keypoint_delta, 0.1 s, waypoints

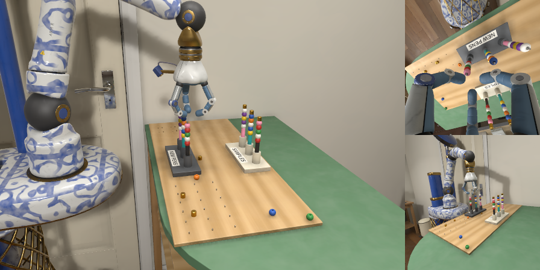R -31 274 829, -1 100 -3, 69 3 72, 29, tips 0 -22 132, 20 11 132, -20 11 133. Base. Camera 446, 0 37 93, 100 -1 0

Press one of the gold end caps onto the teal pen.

R510500514491500514501500486t500500500i500500500m500500500 B500501500
